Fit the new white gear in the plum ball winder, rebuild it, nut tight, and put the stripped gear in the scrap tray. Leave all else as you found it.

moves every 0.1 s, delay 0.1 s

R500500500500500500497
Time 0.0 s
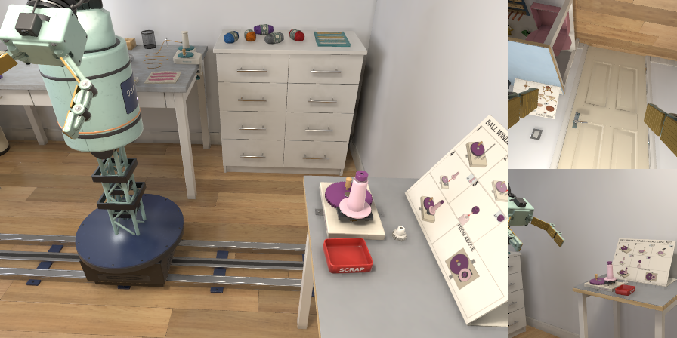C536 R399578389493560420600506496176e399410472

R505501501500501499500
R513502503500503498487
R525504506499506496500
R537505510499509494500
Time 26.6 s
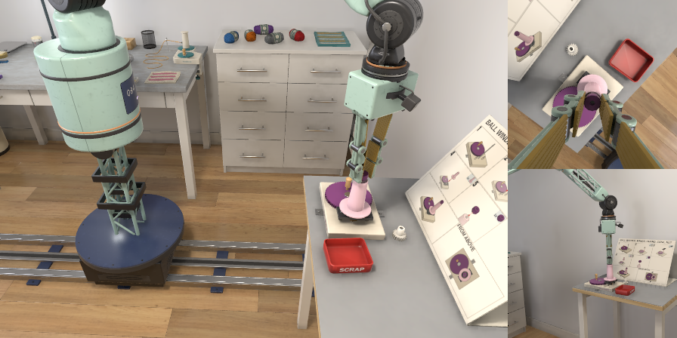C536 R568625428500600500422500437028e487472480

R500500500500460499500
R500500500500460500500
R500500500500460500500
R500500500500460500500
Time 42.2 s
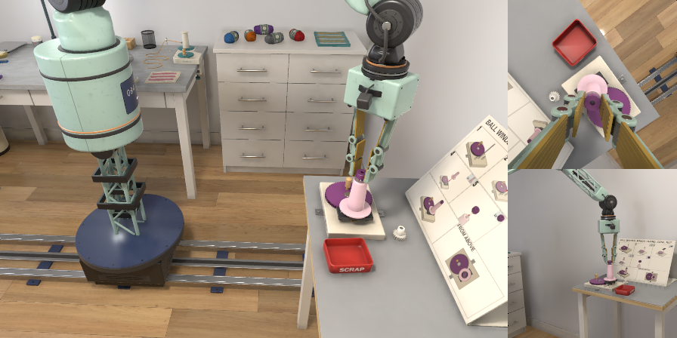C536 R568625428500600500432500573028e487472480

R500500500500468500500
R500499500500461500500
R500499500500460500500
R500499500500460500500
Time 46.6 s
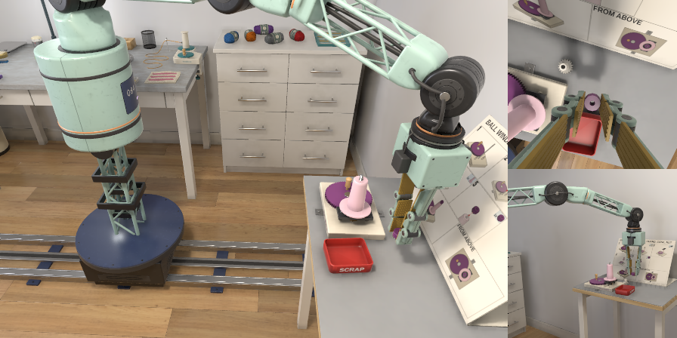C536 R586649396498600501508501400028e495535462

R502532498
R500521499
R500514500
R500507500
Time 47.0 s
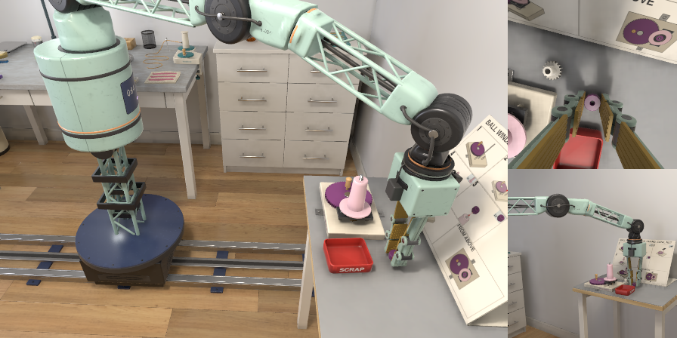C536 R586662395500600501507501400028e495543462

hold
hold
R500501500500500500515
hold
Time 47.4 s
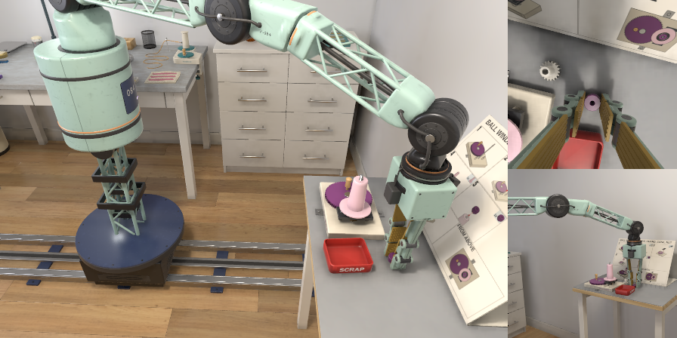C536 R586663395500600500507500400028e495543462

hold
hold
hold
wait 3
R500498500
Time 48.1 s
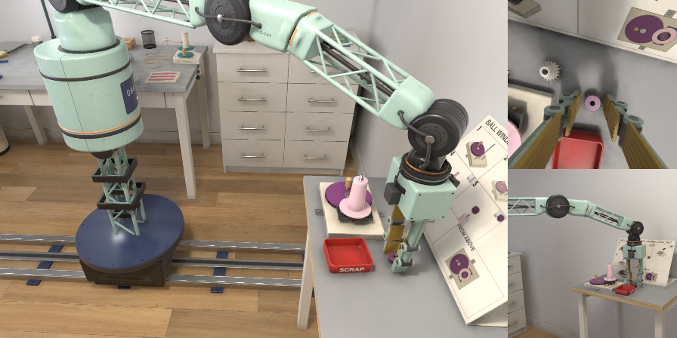C536 R586663396500600500507500400043e495543462

R500492500
R500482500
R500466500
R500453500
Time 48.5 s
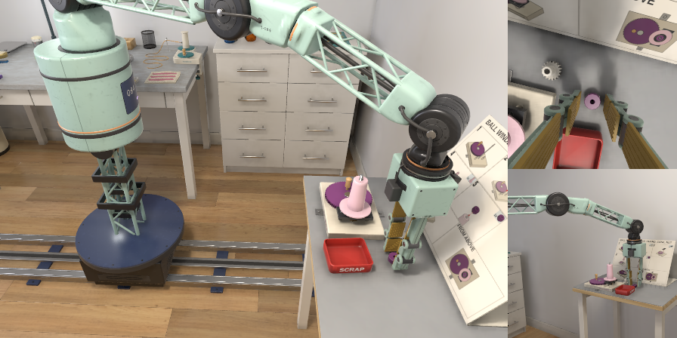C536 R586658396500600500507500400043e495535462

R500445500
R499445501
R497451503499501500500
R495455506498503498500
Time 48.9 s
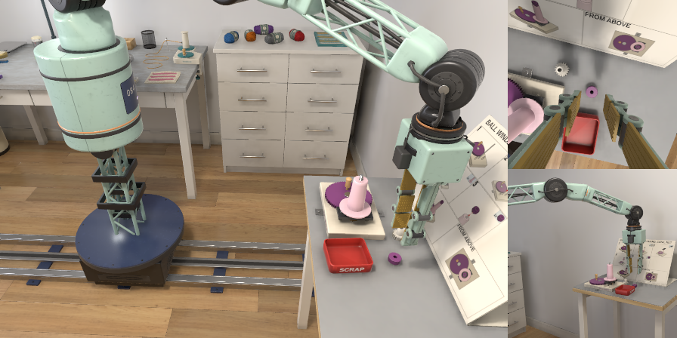C536 R586635395501600499507499400043e493515464

R495461508498503497503
R493470509497504495500
R490479512497505494500
R488481514496506493500
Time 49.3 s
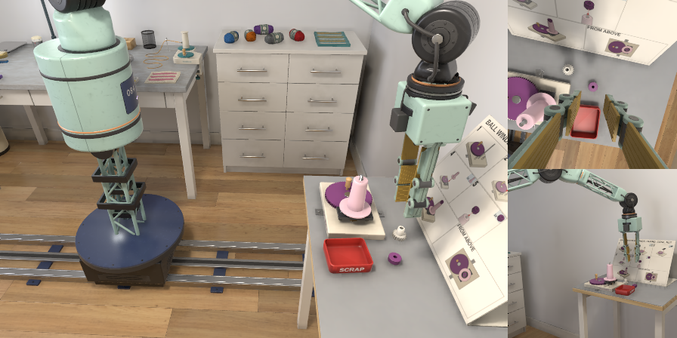C536 R584622398507600495502495400044e490494467

R488483515496506492500
R487489518495507491500
R485493519495508489504
R483495522495509488500
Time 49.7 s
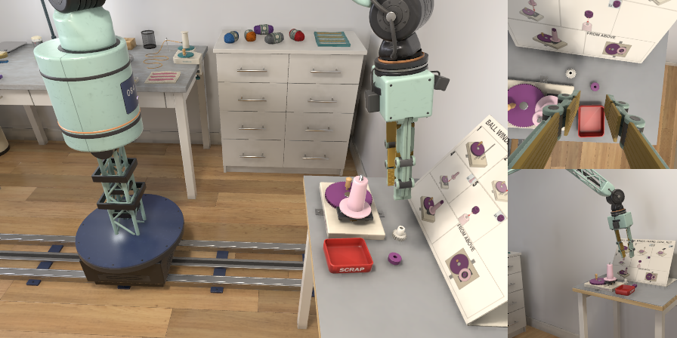C536 R578615406521597485489487401049e480464476

R481496523495509486500
R481498525495509485500
R480498525496509485500
R480498525497509484504
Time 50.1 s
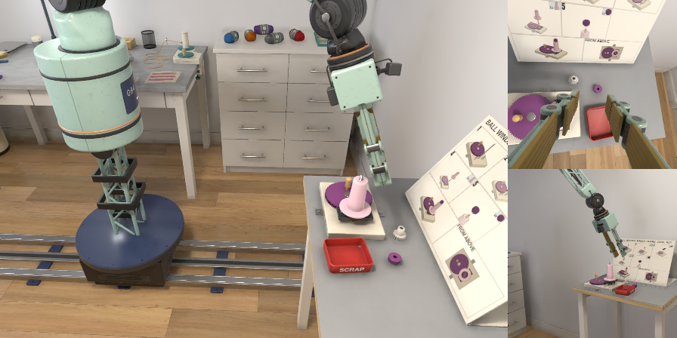C536 R571614415537589475475483405050e474452482

R480499525497509483500
R481500526498508483500
R483502525498507483500
R487509521499507482503
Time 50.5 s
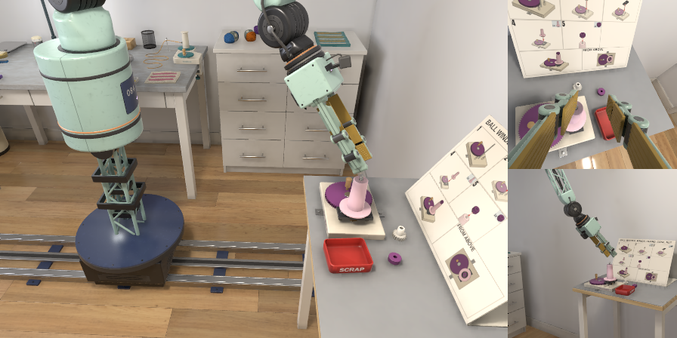C536 R561613427556574463457488411054e472445487

R495522517499506482500
R504535510499505484500
R514545498499503489500
R520546491499501494500
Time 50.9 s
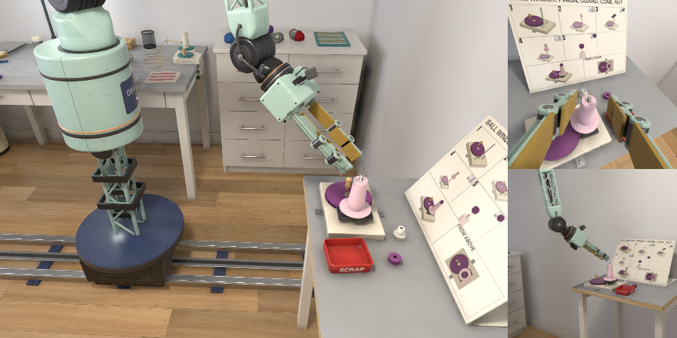C536 R559624434568558456447499415057e483462483

R519538489
R514527492500500499500
R509517494
R506511496
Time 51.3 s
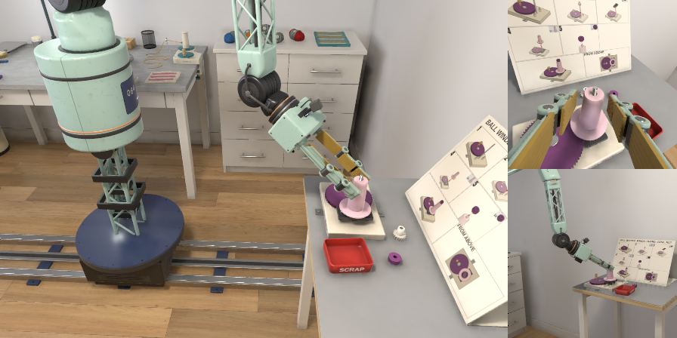C536 R566638430570555455446500416057e489476479

R503504498
hold
hold
hold
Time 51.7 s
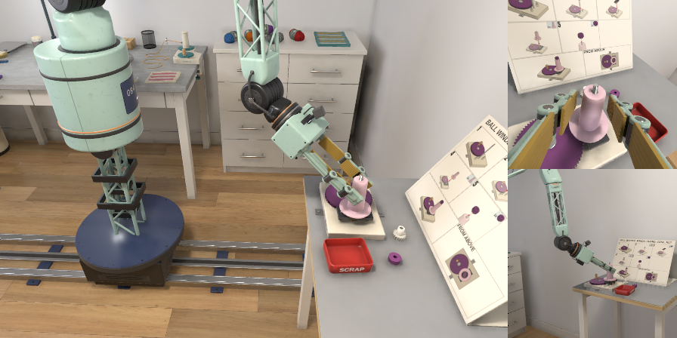C536 R568640429570555456446500416057e489477478

R500500500500500500460
R500500500500500500460
R500500500500500500460
R500501500500500500460
R500501500500500500460
hold
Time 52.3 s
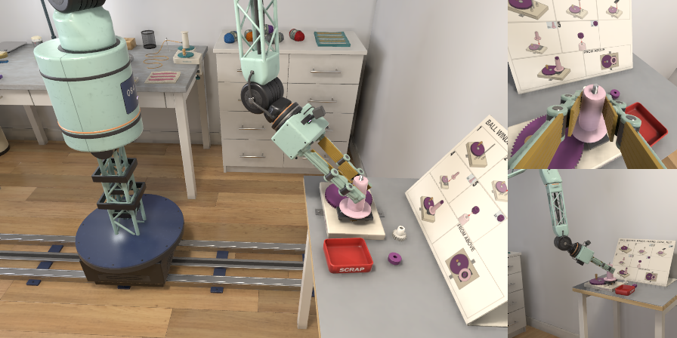C536 R568640429570555455446500416037e489477478

R500497500
R500490499
R500479499
R500466500
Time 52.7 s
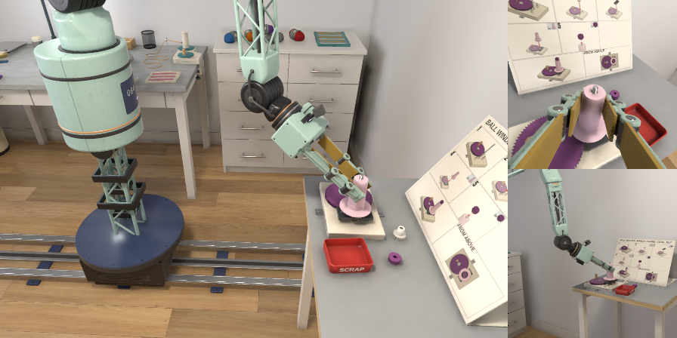C536 R568637429570555455446500416037e488473479

R500458500
R500454500
R500455499
R500455500
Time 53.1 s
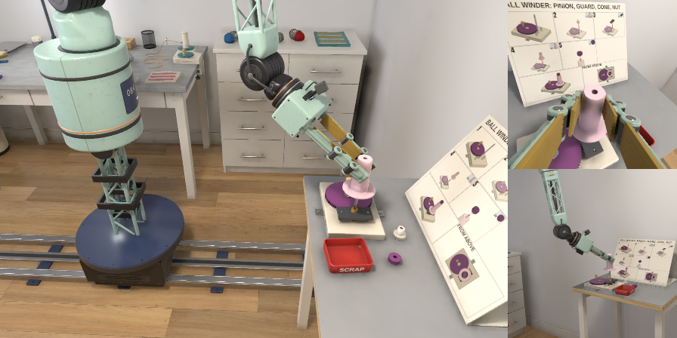C536 R567622429570555455446500416037e482461483

R502463493
R508481476500501500500
R513501461500503500500
R516512455500503499500
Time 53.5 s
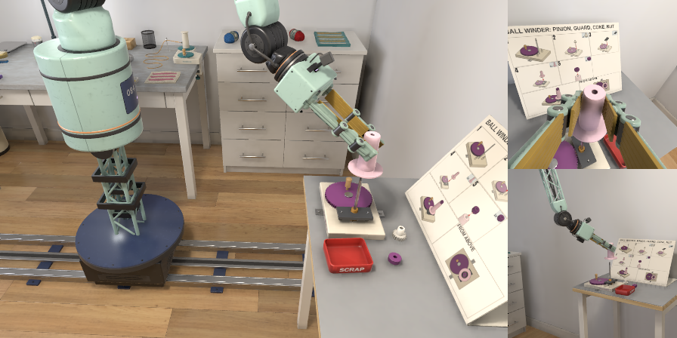C536 R570607422569556455445500416037e475451483

R515515456499503499500
R514518455499503499500
R514520456499503499500
R514519456499504499500
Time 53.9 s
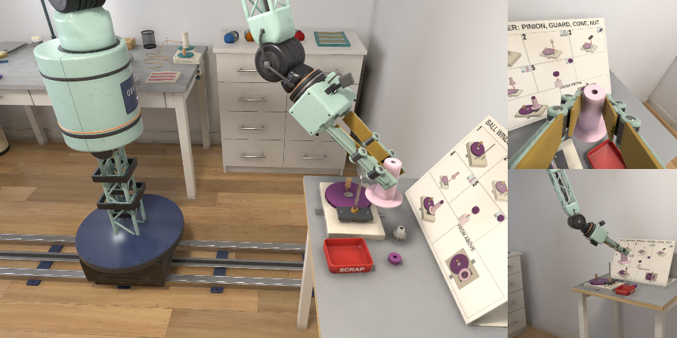C536 R575613405567557453442500418037e476459476

R513522457499504499500
R512526460499503499500
R511532464499503499500
R510538470
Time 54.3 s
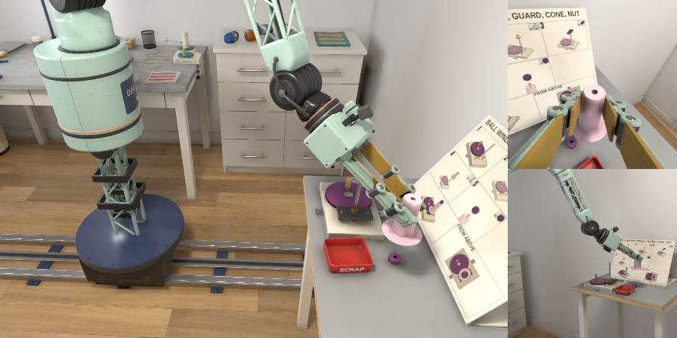C536 R582624384565556449438500421037e479478464

R508543478499502499500
R504547486
R502544492
R501536497
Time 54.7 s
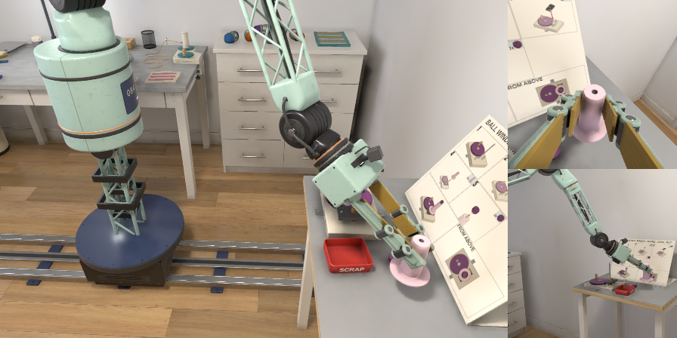C536 R585640376564557448437501422037e483492459

R500525500
R499517501
R500511501
hold
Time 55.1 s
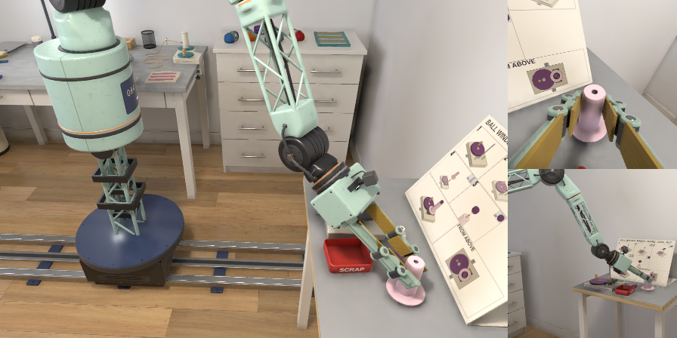C536 R585652375564556447437500423037e485503457

hold
R500501500
hold
R500501500500500500523
hold
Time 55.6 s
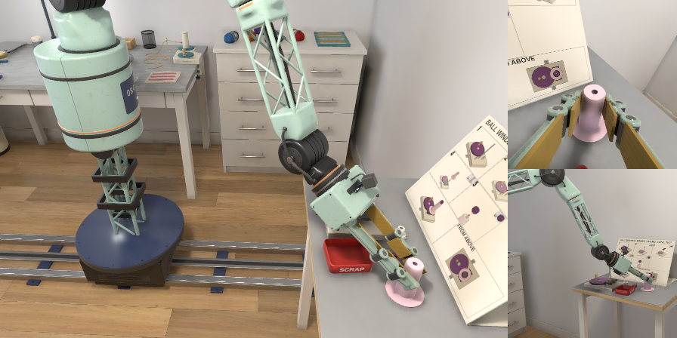C536 R585653375565555447437500423037e485504457

hold
hold
hold
hold
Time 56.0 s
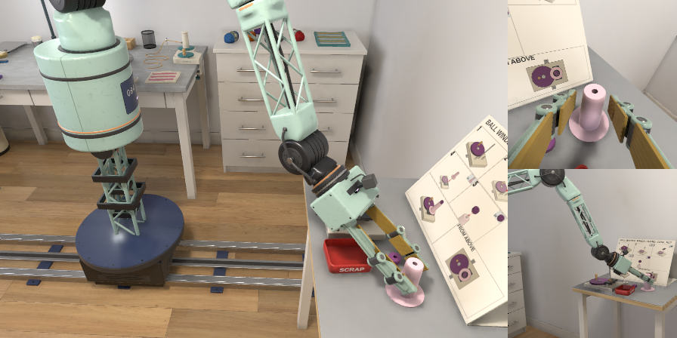C536 R585653375564556447437500423060e485504457

R498499501
R494495505
R487490512500498500500
R478485522500494501500
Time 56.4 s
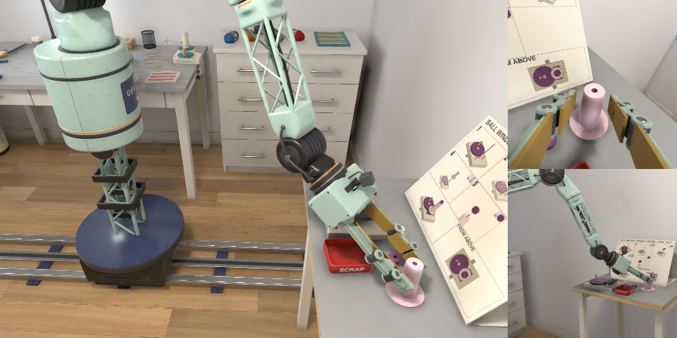C536 R583652377565555448437500422060e485502457

R472483529500491500500
R470484534501489500500
R470488536501487500500
R470490538501485500500
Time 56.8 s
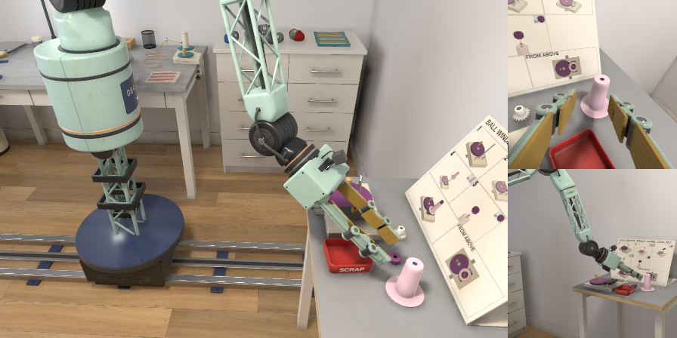C536 R571645389570555455447499415060e479490457

R470491539501484500500
R471492540502483500500
R471493540502482500497
R472495541502482500500
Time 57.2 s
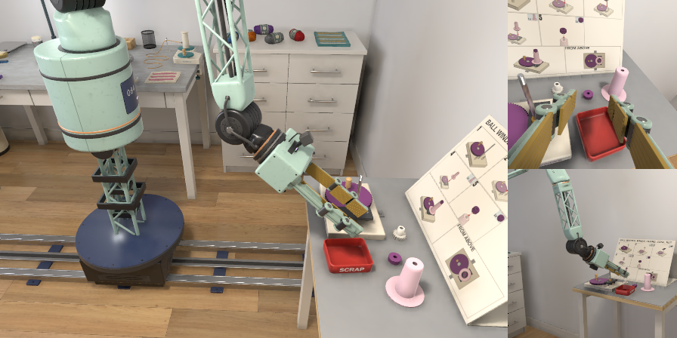C536 R556640408579556473468498405060e469479452

R478500542502481500500
R493510541502481500500
R510520534502484500500
R526526522502489500500
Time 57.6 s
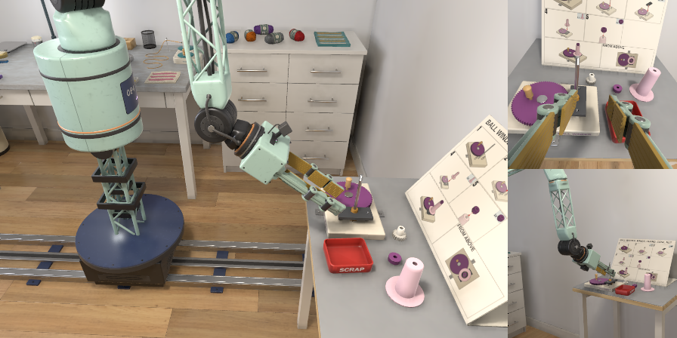C536 R552642423582556490488498401057e466478449

R532526509502494500500
R527522503501497500500
R520514500
R513509499
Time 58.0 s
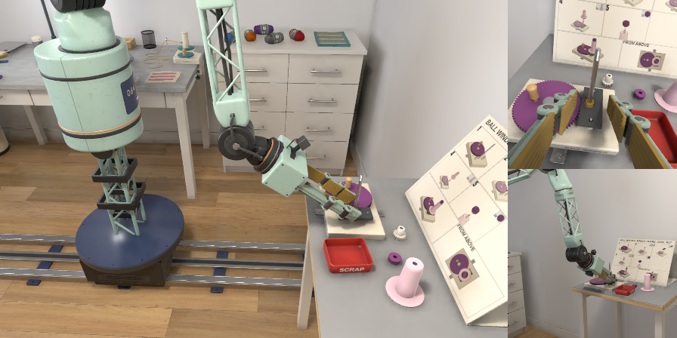C536 R564652427583556497496500400057e473489450

R508506499
hold
hold
R500500501
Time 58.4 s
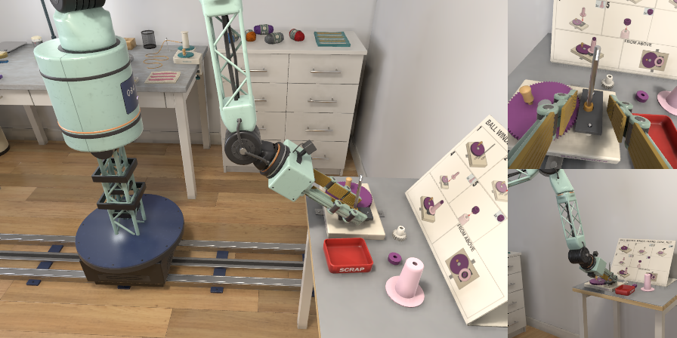C536 R566654427583556497496500400057e475492450

hold
hold
R500500500500500500460
R500500500500500500460
R500500500500500500460
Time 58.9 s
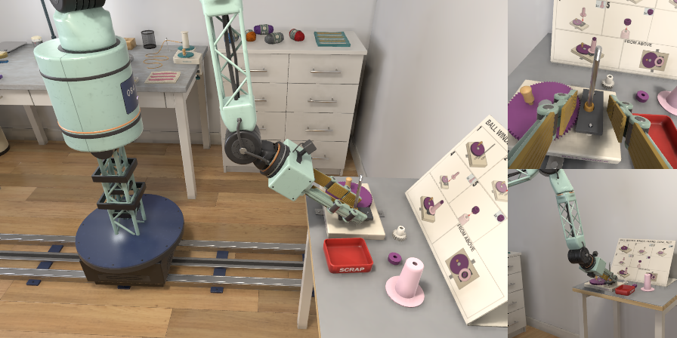C536 R567654427583556497496500400057e475492451

R500500500500500500460
R500500500500500500460
R500500500500500500490
R500500500500500500490
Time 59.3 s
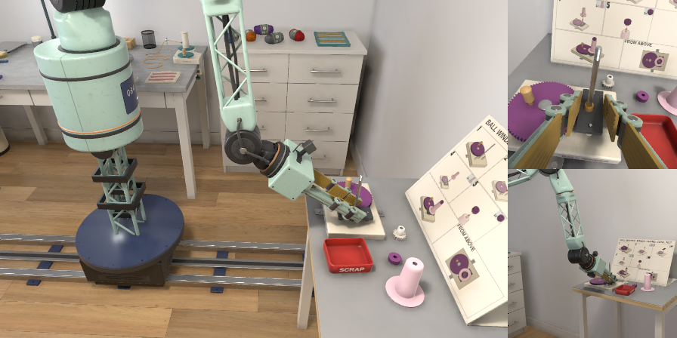C536 R567654427583556497496500400040e475492451

R500495500500500500490
R500488499
R500477500
R500467500
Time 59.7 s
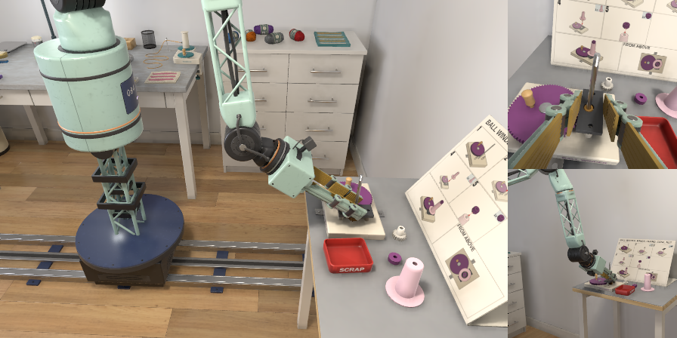C536 R567649427583556497496500400040e474488452

R500461500
R500460500
R501460500
R500461500
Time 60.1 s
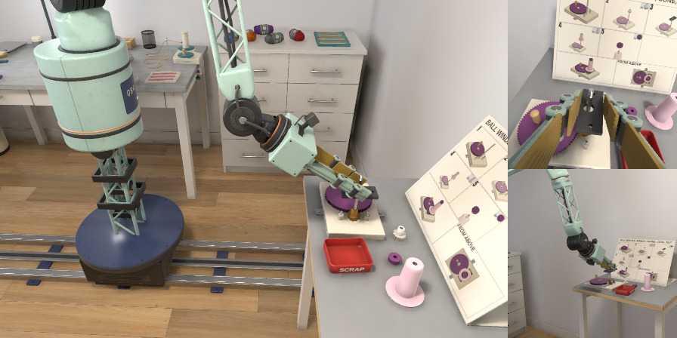C536 R566632427583556496496499400040e469472456

R500461500
R500462499
R498477485501501500500
R495499468501503500500
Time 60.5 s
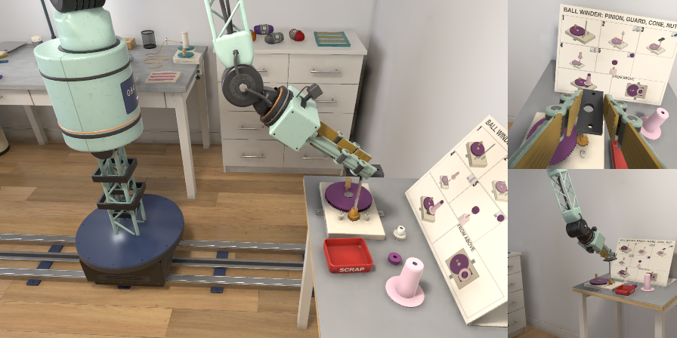C536 R566617425582557496495500400040e464460460

R494517457500504499500
R492524456499504499500
R491526458499505499500
R492527457499506499500
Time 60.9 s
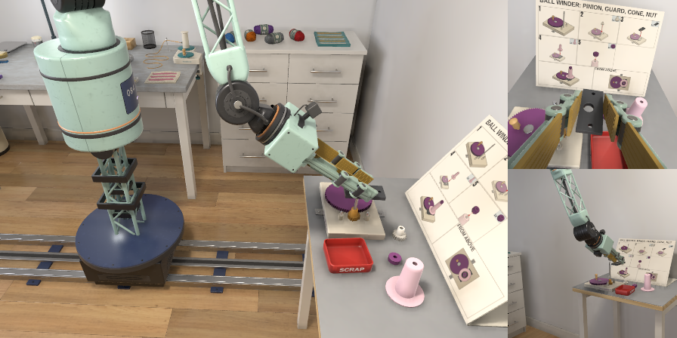C536 R563624409582557493491500400040e461468452

R493527457499506499500
R492527457499506500500
R492527458499506500500
R492527458499506500500
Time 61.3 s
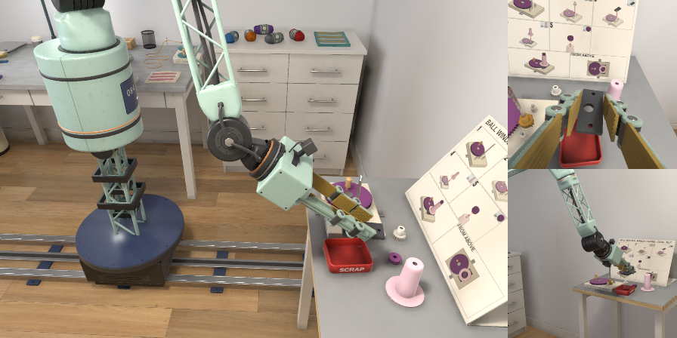C536 R560638388582556488484501401040e458484440

R492528459499506500500
R492529459499506500500
R493531461499506500500
R494534466498505500500
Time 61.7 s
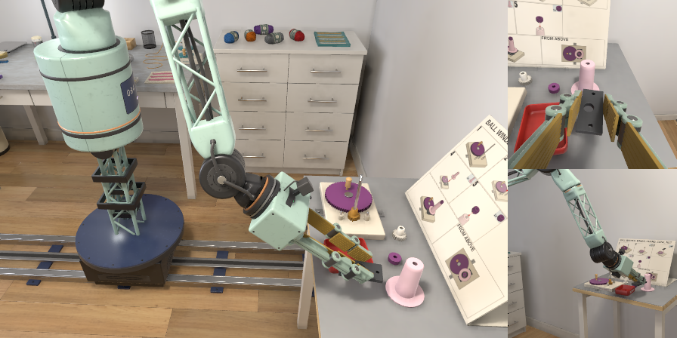C536 R556650371580557483478501402040e455498431

R495532476498504500500
R497526487
R499518495499503499500
R500513499
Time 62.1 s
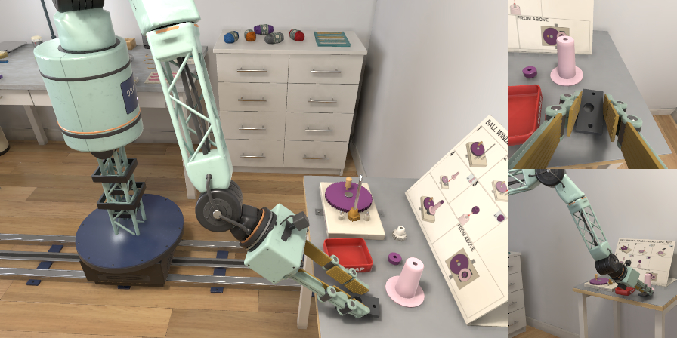C536 R555661364580556480475501403040e455510427

R501507501
hold
R500501501500500501500
hold
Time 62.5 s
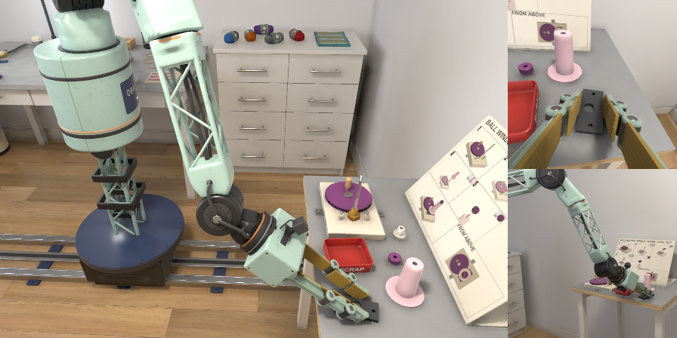C536 R555663364580556478474500403040e456511428

R500502500500500500516
hold
hold
hold
